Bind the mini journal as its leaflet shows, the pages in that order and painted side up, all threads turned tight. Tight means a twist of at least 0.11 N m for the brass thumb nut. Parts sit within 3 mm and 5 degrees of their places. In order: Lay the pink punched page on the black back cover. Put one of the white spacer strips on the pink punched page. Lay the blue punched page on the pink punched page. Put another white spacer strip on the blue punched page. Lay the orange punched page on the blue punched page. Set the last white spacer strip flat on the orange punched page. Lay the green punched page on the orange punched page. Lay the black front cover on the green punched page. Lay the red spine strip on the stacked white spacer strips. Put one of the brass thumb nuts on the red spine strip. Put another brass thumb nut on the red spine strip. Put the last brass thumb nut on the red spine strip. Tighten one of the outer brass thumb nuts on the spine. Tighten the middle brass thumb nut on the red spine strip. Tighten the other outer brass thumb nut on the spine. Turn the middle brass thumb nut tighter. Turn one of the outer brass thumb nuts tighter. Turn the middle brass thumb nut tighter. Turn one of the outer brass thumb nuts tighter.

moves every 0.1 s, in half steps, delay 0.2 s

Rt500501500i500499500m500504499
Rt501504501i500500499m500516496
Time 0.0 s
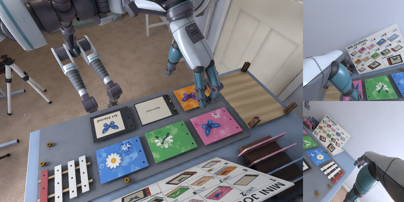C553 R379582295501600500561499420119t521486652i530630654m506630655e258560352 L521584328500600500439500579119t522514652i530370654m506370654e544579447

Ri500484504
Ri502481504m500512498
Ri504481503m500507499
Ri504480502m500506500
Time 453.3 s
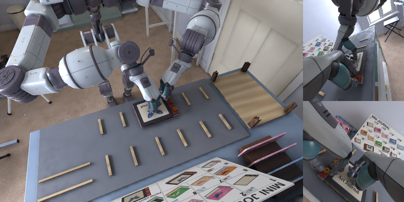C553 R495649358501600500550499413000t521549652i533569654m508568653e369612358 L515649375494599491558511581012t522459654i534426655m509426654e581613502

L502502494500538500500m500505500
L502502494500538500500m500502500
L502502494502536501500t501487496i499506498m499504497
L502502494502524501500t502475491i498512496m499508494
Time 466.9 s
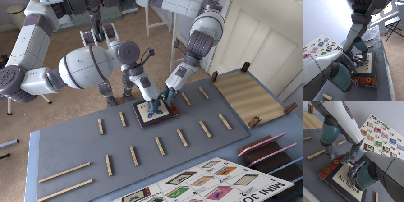C553 R495649358501600500550499413000t521549652i533569654m508568653e369612358 L519645364494599492558511581021t521463653i534421654m509422654e579612492

L502522497
hold
L501508498
hold
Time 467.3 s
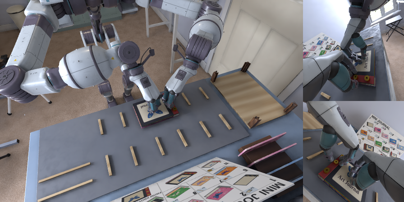C553 R495649358501600500550499413000t521549652i533569654m508568653e369612358 L519649364494599491557511581021t521463653i534421654m509422654e579614492

hold
Lt500498500i500501500m500501500
Lt500495500i500504500m500505500
Lt500495500
Lt500495500i500504500m500505500
Lt500495500i500504500m500505500
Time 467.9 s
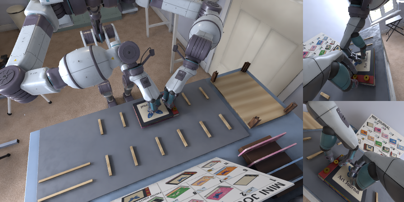C553 R495649358501600500550499413000t521549652i533569654m508568653e369612358 L519649364494599491557511581016t521460653i534423654m509424654e579614493

Lt500500499i500505500m500505500
Lt500501500i500499500m500505500
Lm500505500
L502504497t501494499i499504499m500502499
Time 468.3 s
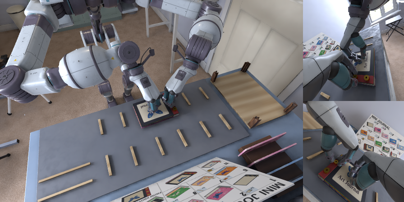C553 R495649358501600500550499413000t521549652i533569654m508568653e369612358 L519649364494599491557511581009t521458653i534426655m509431654e579614493

Lt502481494i498511497m500506496
Lt503475491i498515496m499508495
Lt502483495i498511497m500504498
Lt503484494i498512496m500502499
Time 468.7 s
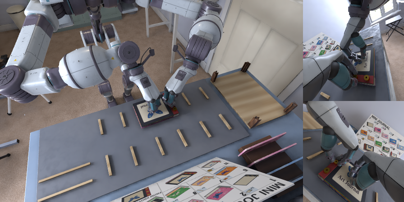C553 R495649358501600500550499413000t521549652i533569654m508568653e369612358 L519649364494599491557511581004t521456653i534427655m509436652e579614493

Lt505481493i497514495m500502499
Lt505478491i497515494m499504498
Lt506475490i497517493m499505497
L501502496500504500500t507472489i496518493m499506497
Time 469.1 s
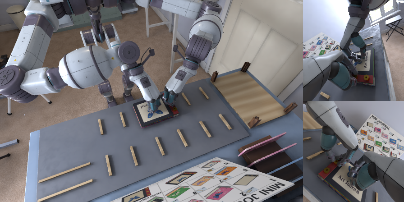C553 R495649358501600500550499413000t521549652i533569654m508568653e369612358 L519649364494599491557511581001t519454652i534427655m508440650e579614493

L502502494500514500500t507471488i496519493
L500502493500526500500t508470488i495520493m500506497e497500483
L500502493500532500500i496521492m500506497
L500502493500534500500
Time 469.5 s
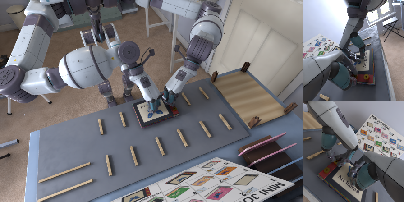C553 R495649358501600500550499413000t521549652i533569654m508568653e369612358 L519649364493599492563511577000t519453652i534427655m507441650e579615492

L500502493502534501500t508469487i496522491m499507496
L500502493502530501500
L500502493500520500500
Lt510469487
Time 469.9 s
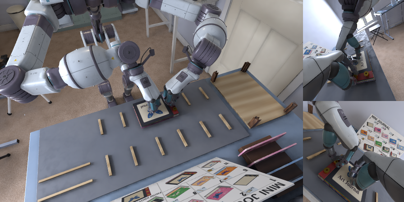C553 R495649358501600500550499413000t521549652i533569654m508568653e369612358 L519649364491599493579511560000t518453652i536428655m507442650e577616487

hold
hold
L499502494502514501500
L499502494502526501500t511469487i493522491
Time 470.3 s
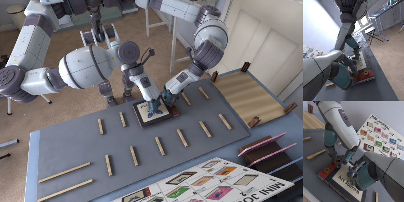C553 R495649358501600500550499413000t521549652i533569654m508568653e369612358 L519649364491599493582511555000t519453652i537428655m507442650e576617485

L499502494500532500500e488498463
L499502494500532500500
L499502494501522498500
hold
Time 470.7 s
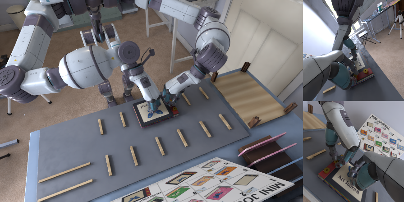C553 R495649358501600500550499413000t521549652i533569654m508568653e369612358 L519649363490599495591511540000t519453652i536428655m507442650e575617481

hold
L499502497502512501500t511469487i493524490
L499502494500526500500
L499502494500534500500
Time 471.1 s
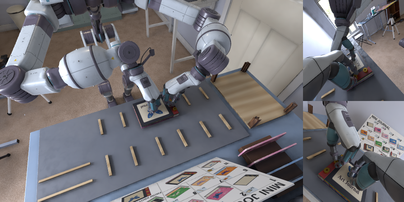C553 R495649358501600500550499413000t521549652i533569654m508568653e369612358 L519649363490599496594511534000t520453652i536428656m507442650e574617477

L499502494500532500500
L499502494503520499500
L499502497503508499500
hold
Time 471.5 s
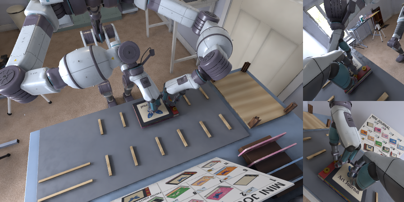C553 R495649358501600500550499413000t521549652i533569654m508568653e369612358 L518649363489599498599511513000t521454653i535427656m507445648e571618471

hold
Lt507476491i496519493m500502499
Lt503492498i498507498m500501500
Lt500501500i500499500m500499500
hold
Li500499500m500499500
L502504497500500500500t500500499i500499500m500498500
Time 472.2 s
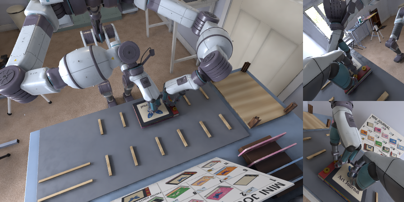C553 R495649358501600500550499413000t521549652i533569654m508568653e369612358 L518649363489599499599511511000t521456653i535426656m507445649e570617469

Lt501502499i500497499m500496500
Lt501506500i499494499m500488503
Lt501508500i499495499m501484505
Lt500505501i499498500m501485505
Lt500501500i499501500m502490503
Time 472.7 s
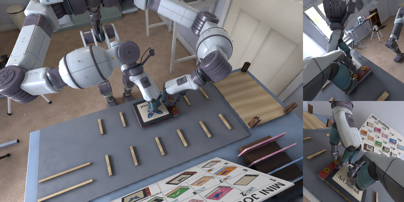C553 R495649358501600500550499413000t521549652i533569654m508568653e369612358 L518649363489599499599511511008t522459653i535422655m507439649e570617469

Lm501494501
L501502498500498500500t500498500i500502500m501497501
L501504498500482500500e512494522
L503504499500462500500
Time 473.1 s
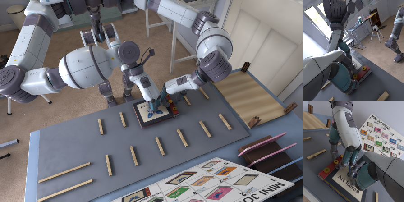C553 R495649358501600500550499413000t521549652i533569654m508568653e369612358 L518649363489599499599511511021t522463653i533421655m509424654e570617469

L504504501500440500500
L506502502500426500500
L505502503499422502500e531486583
L502502501497428501500
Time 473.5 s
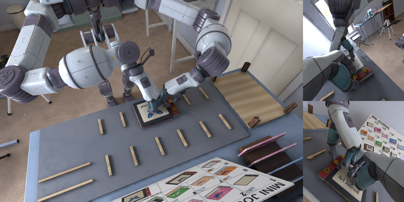C553 R495649358501600500550499413000t521549652i533569654m508568653e369612358 L518649363491600497593510535020t522462653i534422655m509422655e574617477

L502502501497444501500
L500502500496462502500
L501502498497480501500
hold
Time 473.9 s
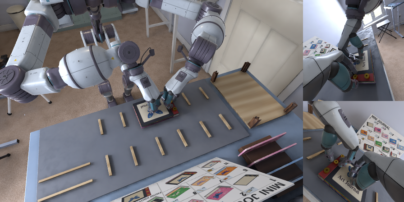C553 R495649358501600500550499413000t521549652i533569654m508568653e369612358 L519649364494600493565510575019t522462653i534422655m509422655e579614490

L502504497500498500500
hold
hold
Lt500498500i500504500m500502500
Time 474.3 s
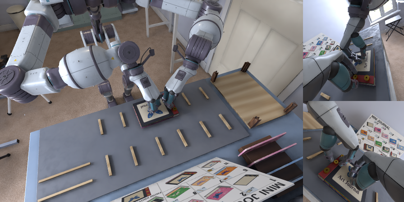C553 R495649358501600500550499413000t521549652i533569654m508568653e369612358 L519649364494599491558511581019t522462653i534422655m509422655e579613493

Lt500495500i500507500m500505500
Li500507499m500505500
Lt500495500m500505500
Lt500501500i499501499m500505500
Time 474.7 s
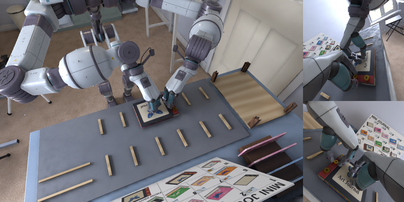C553 R495649358501600500550499413000t521549652i533569654m508568653e369612358 L519649364494599491557511581013t522459653i534426655m509425655e579614493

Lt500501500m500505500
Lm500505500
Lt500498500m500501500
Lt501486496i499507498m499505497
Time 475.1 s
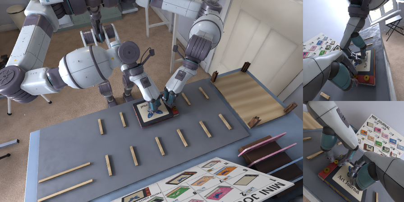C553 R495649358501600500550499413000t521549652i533569654m508568653e369612358 L519649364494599491557511581010t521460654i534426655m509431655e579614493

Lt503474491i498513495m499510494
Lt503471489i498516495m499511494
Lt503477492i498514495m500505497
L501502496499504502500t505476491i497516494m500503499
L499502494500516500500t506474489i496518493m499504498
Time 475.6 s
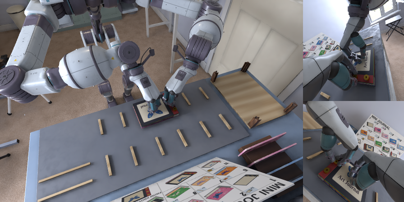C553 R495649358501600500550499413000t521549652i533569654m508568653e369612358 L519649364494599491557511581000t520454652i534426655m508441650e579614493

L500502493500530500500t506472488i496519492m499505497
L500502493502538501500t506470488i496521492m499507497e493502471
L500502493502540501500
L498500492502540501500t507471488
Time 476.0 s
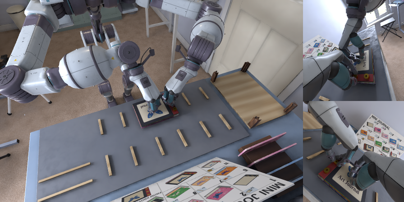C553 R495649358501600500550499413000t521549652i533569654m508568653e369612358 L519649364493599491566511574000t520453652i535426655m508441650e579614491

L497502493500538500500t507470488i494522492m500506497
L497502493500538500500
L499502494502538501500
L499502494502524501500
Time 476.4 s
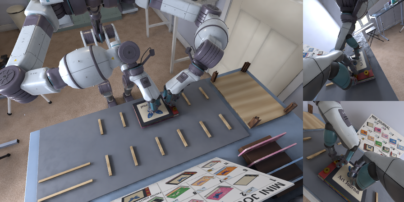C553 R495649358501600500550499413000t521549652i533569654m508568653e369612358 L519649364491599494584511554000t520453652i535426655m508443650e577616484

Lt506469487i497524490
L498502496501502498500
hold
L499504494502504501500
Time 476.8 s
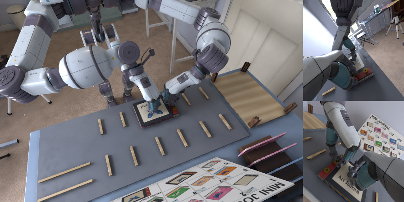C553 R495649358501600500550499413000t521549652i533569654m508568653e369612358 L519649363490599495591511539000t521454653i533426656m508443650e575617479

L499504494502516501500
L498502496500530500500e489496466
L498502496500538500500
L499502494500536500500
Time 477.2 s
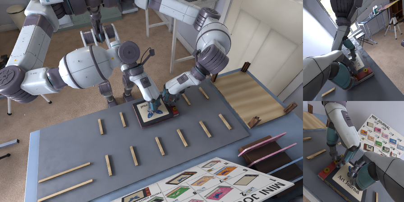C553 R495649358501600500550499413000t521549652i533569654m508568653e369612358 L519649363490599496593511535000t522454653i534426656m508443650e574617477

L499502494502524501500
hold
hold
Lt503476491i497518493m499503498
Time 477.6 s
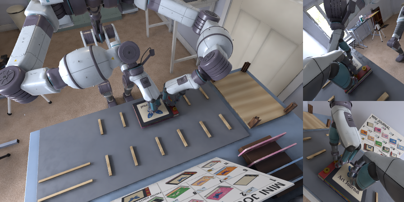C553 R495649358501600500550499413000t521549652i533569654m508568653e369612358 L518649363489599498598511513000t522454653i534426656m508444649e571617470

Lt501492497i499506498m500501499
Lt500501500i500499500m500499500
hold
Li500499500m500498500
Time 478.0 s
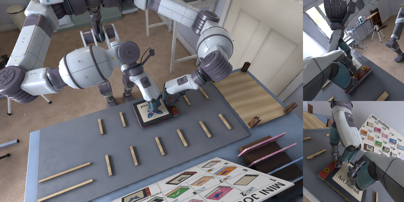C553 R495649358501600500550499413000t521549652i533569654m508568653e369612358 L518649363489599499599511512000t522454653i535425656m508445649e571617470

Lt500500499
Lt500502499i499497499m501496500
Lt500505499i499495499m501489502
Lt499508500m501483504
Lt499505500i500499499m500485504
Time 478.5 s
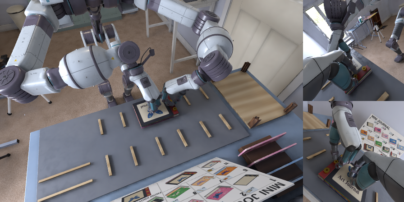C553 R495649358501600500550499413000t521549652i533569654m508568653e369612358 L518649363489599499599511512005t522458653i534423656m508442649e571617470

Lt499501501i500502500m500490503
Li500502500
L501504498500496500500m500497501
L503504499501482498500
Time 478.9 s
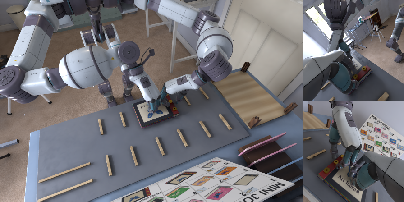C553 R495649358501600500550499413000t521549652i533569654m508568653e369612358 L518649363489599499599511512021t521464653i534420655m509425653e571617469

L503504499501462498500
L504504501500442500500e528492569
L506502502499428502500
L505500503497424501500
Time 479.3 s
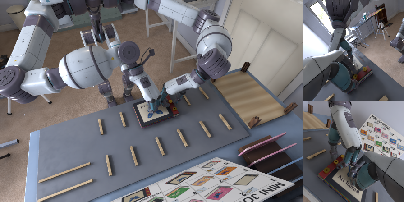C553 R495649358501600500550499413000t521549652i533569654m508568653e369612358 L518649363490599498596510525021t521463654i534421655m509422654e573617474

L502504504497428501500
L502504501497444501500
L501502498499462502500
L501502498499480502500e506490516
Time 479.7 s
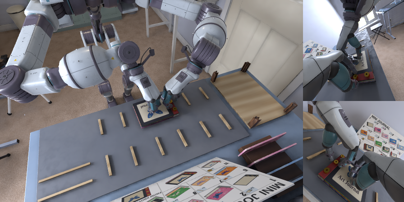C553 R495649358501600500550499413000t521549652i533569654m508568653e369612358 L519649364493600493571510570021t521463654i534421655m509422654e578614489

L501504498
hold
hold
Lt500495500i500504500m500503500
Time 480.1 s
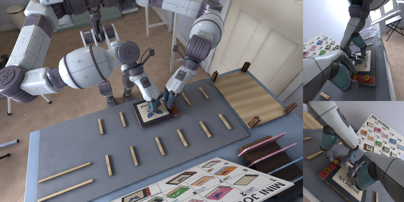C553 R495649358501600500550499413000t521549652i533569654m508568653e369612358 L519649364494599491557511581021t521463654i534421655m509422654e580612493

Lt500494500i500506500m500505500
Lt500494500i500506500
Lt500494500i500506500m500505500
Lt500499499i500501499m500505500
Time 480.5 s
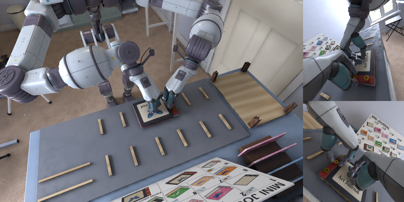C553 R495649358501600500550499413000t521549652i533569654m508568653e369612358 L519649364494599491558511581013t521459654i534425655m509425654e580612493

Lm500505500
Lm500505500
Lm500505500
Lt501493498i499503499m500502499
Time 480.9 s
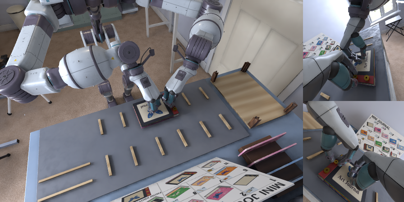C553 R495649358501600500550499413000t521549652i533569654m508568653e369612358 L519649364494599491558511581010t521459653i534426655m509431654e580612493

Lt502480494i498509497m499506496
Lt504469488i497515495m499510493
Lt504468487i497517494m499511494
Li497518493
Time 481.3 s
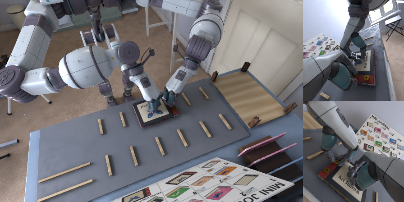C553 R495649358501600500550499413000t521549652i533569654m508568653e369612358 L519649364494599491558511581004t521456653i533426654m509437652e580612493

Li497519493
L500502493500508500500t505470488i497520493
L500502493500524500500m499505498
L500502493500536500500
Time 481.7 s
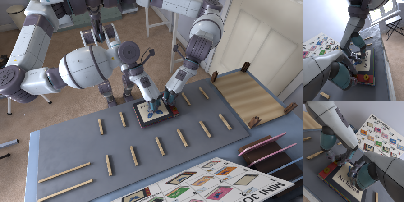C553 R495649358501600500550499413000t521549652i533569654m508568653e369612358 L519649364494599491558511581000t520454652i533426655m509442649e580612493

L500502493500540500500
L498502492502540501500
L498502492502540501500
L498502492502540501500e487502458
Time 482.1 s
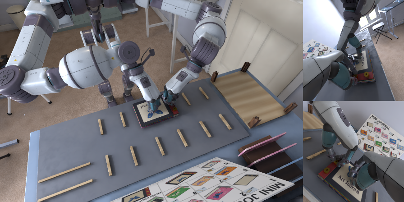C553 R495649358501600500550499413000t521549652i533569654m508568653e369612358 L519649364492599492576511565000t521454653i534425655m508443650e578614489

L497504493502540501500
L497502493500532500500
hold
R500528500
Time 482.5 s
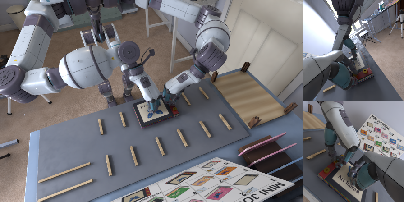C553 R495649358501600499549499413000t521549652i533569654m508568653e369612358 L519649364490599495590511542000t522454653i534426655m508444649e576615481

hold
hold
L497502491502516501500
L497502491502532501500
L497502491500538500500t503469487i496522491m499505497
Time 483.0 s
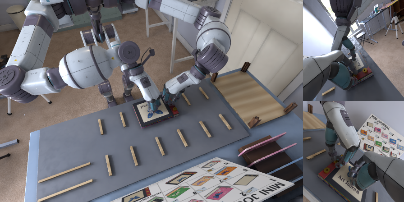C553 R495649358501600500549499413000t521549652i533569654m508568653e369612358 L519649364490599495592511538000t522454653i534426655m508444649e575616479

L496502492500534500500
L497502493500522500500
L498502496502510501500
L498502496
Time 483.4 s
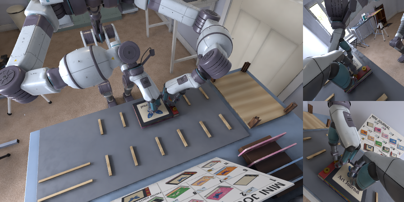C553 R495649358501600500550499413000t521549652i533569654m508568653e369612358 L519649363489599497598511516000t521453652i535426655m507445649e572616472

L502502497500500500500
hold
hold
hold
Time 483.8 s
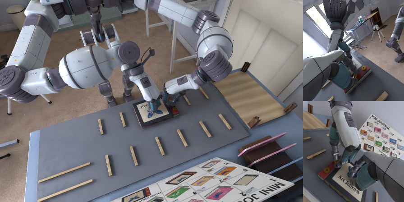C553 R496649358501600500550499413000t521549652i533569654m508568653e369612358 L519649363489599498599511513000t521453652i535426655m507445649e571617470

hold
Lt504472489i495521492
Lt502486496i497511497m500502499
Lt500500499i501500500m500499500
L499504497t500501500i501500500
Li500500499m500499500
Lt500500499i499499499m500499500
Lt500500499i499498499m500498500
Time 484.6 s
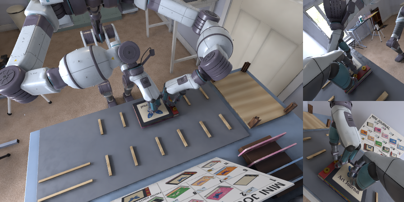C553 R495649358501600500550499413000t521549652i533569654m508568653e369612358 L518649363489599498599511513001t521455653i536424656m507444649e571617470

Lt500504499i500495500m499493501
Lt500508500i499494500m500483504
Lt500508501i499497500m501483505
Lt500504501i499501500m502486504
